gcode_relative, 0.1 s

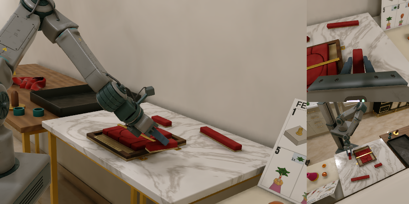R 374 -411 80, 38 -64 -67, -86 -52 0, 34. Base. Camera -770 -482 515, 96 8 -27, 10 -99 4

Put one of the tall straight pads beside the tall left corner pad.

G91 G1 X22.9 Y10.3 Z2.3 A0.0 B0.0 C1.3 S30.1
